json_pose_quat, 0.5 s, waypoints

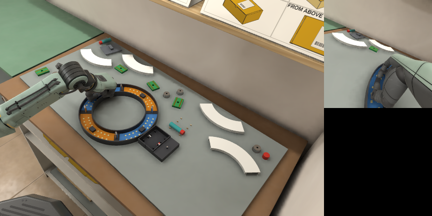R 515 -279 781, 12 21 -97, 86 -51 0, 7, tips 23 36 129, 24 72 131, 8 54 76, -14 52 68. Base. Camera -176 -660 1510, 68 12 -72, 22 -97 5
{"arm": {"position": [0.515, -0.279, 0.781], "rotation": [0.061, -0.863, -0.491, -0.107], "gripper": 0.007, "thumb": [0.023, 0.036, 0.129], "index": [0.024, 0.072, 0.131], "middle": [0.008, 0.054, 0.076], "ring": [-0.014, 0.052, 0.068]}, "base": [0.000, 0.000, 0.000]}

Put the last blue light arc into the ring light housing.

{"arm": {"gripper": 0.012, "thumb": [0.023, 0.034, 0.129], "index": [0.024, 0.075, 0.131], "middle": [0.008, 0.053, 0.077]}}
